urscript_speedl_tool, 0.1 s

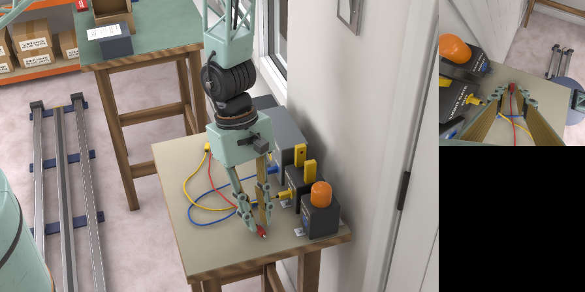R 20 918 828, 13 96 -26, -89 0 -46, 24. Camera 1758, -5 65 76, 100 7 0

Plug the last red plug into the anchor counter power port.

speedl(in_tool([0.001, 0.002, 0.028, 0.00, 0.00, 0.00]), a=5)
rq_move(220)
